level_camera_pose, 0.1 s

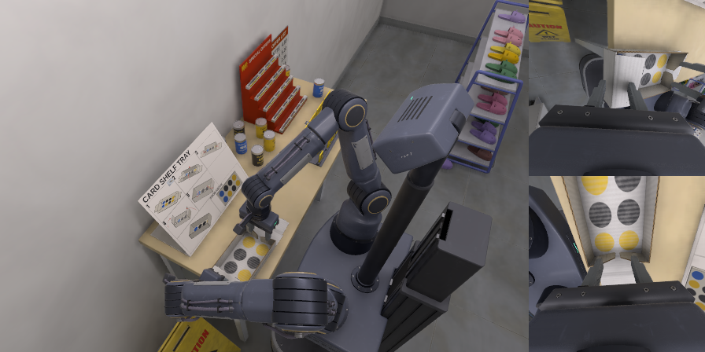R -32 969 533, 0 100 0, -85 0 53, 51. L -144 968 354, 26 87 42, 46 -49 74, 40. Base. Camera 1851, -1 79 62, 100 2 0
R492742383500600500415500553051 L464742338526587542546451574040 B500500500

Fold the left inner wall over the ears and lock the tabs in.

R492743383500600500415500553051 L465744340518594530550465579040
